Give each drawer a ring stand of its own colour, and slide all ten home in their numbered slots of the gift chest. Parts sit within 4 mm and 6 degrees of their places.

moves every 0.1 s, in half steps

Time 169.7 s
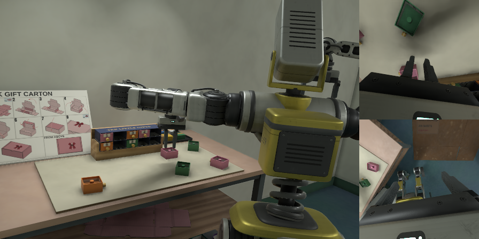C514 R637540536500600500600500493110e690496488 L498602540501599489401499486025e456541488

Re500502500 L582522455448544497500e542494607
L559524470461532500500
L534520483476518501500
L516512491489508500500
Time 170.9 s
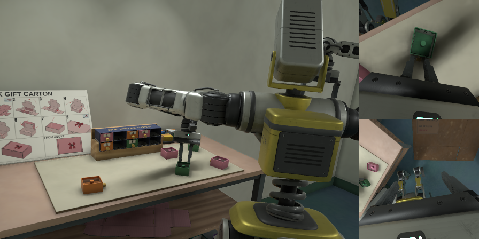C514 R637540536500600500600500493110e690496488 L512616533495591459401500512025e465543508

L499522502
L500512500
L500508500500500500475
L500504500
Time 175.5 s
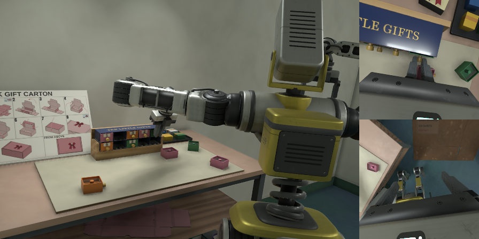C514 R637540536500600500600500493110e691496488 L480598570478592533583500556012e456539490

L494498510
hold
L498500506502500501513
hold
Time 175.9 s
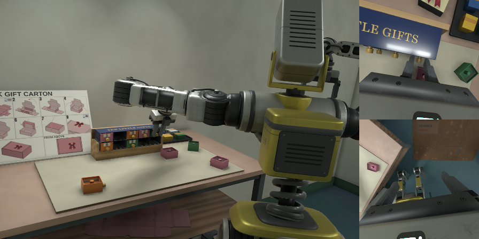C514 R637540536500600500600500493110e691496488 L479598571478592534583500555025e456539490

hold
hold
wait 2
L511500483500498500500
L523498468500492500500
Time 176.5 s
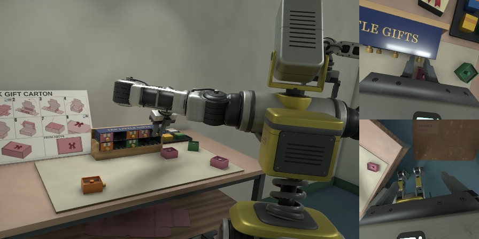C514 R637540536500600500600500493110e691496488 L480598570477591533583500556025e456539490

L539498466500468500500
L552498471500442500500
L553500484499426502500
L546500497500418500500e545482588
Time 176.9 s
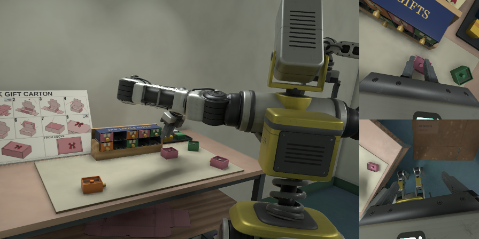C514 R637540536500600500600500493110e691496488 L490598564466591523557500582025e460537499

L540502507500416500500e552482587
L536504512500416500500
L535510514500416500500
L535516516500416500500
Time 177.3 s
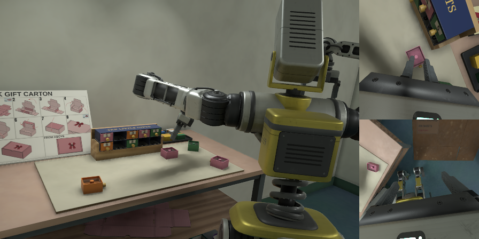C514 R637540536500600500600500493110e690496488 L498599566459591499498501600025e471535516

L532524517500420500500
L528530517502428501500
L519534512502450501500
L510532506500474500500
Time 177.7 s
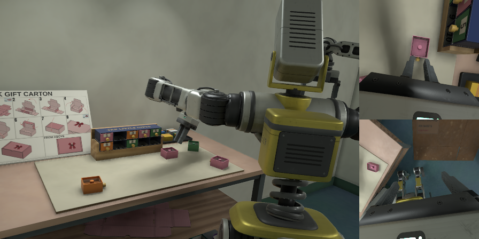C514 R637540536500600500600500493110e690496488 L504605570465591479449500586025e480539526

L503520503501490498500
hold
hold
hold
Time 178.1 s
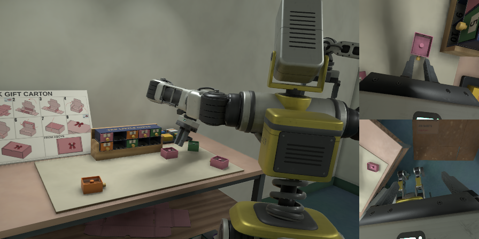C514 R637540536500600500600500493110e690496488 L504607570466591477445501584025e481541526

L500514500
L500528500
L500538500
L500542500
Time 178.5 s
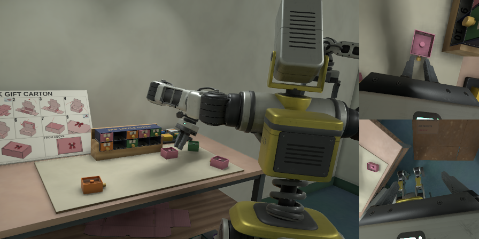C514 R637540536500600500600500493110e690496488 L504612570466591477446501584025e482543527

L498534499
L500522500
L500512500
L500508500502500501475
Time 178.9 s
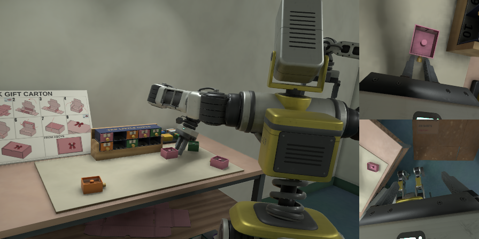C514 R637540536500600500600500493110e690496488 L504618570466591477446501584025e482545527

hold
hold
hold
L500496500e503488503
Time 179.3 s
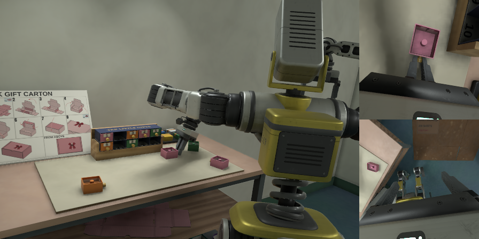C514 R637540536500600500600500493110e690496488 L504618570466591478445500584012e482545527

L500478500500502500500e498482499
L498456495500506500500
L482434476499520502500
L463422453500538500500
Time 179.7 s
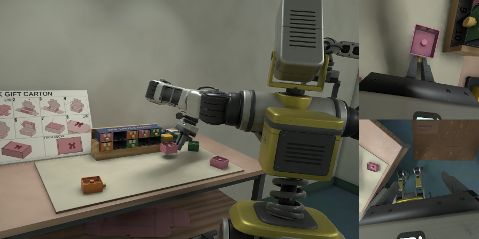C514 R637540536500600500600500493110e691496488 L503610568464591481452499588012e479540524

L445438433498554499500
L434464421497566501500
L430486417497572501500
L430498417498574499500
